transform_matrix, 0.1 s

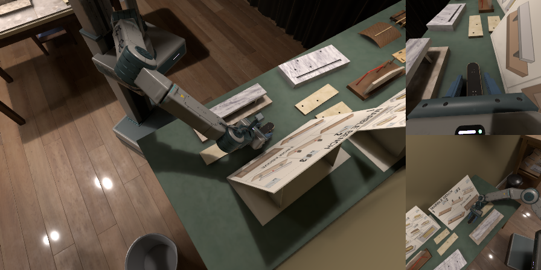R 721 -29 19, 26 76 -59, 95 -33 0, 50. Base. Camera 801 -519 789, -30 39 -87, 83 56 -3
matrix: 0.189 0.946 0.265 0.721 0.556 -0.325 0.765 -0.029 0.809 0.002 -0.587 0.019; gripper: 0.050
base: 0.000 0.000 0.000

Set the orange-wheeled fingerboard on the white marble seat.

matrix: 0.189 0.945 0.265 0.721 0.556 -0.326 0.765 -0.029 0.809 0.003 -0.587 0.020; gripper: 0.047
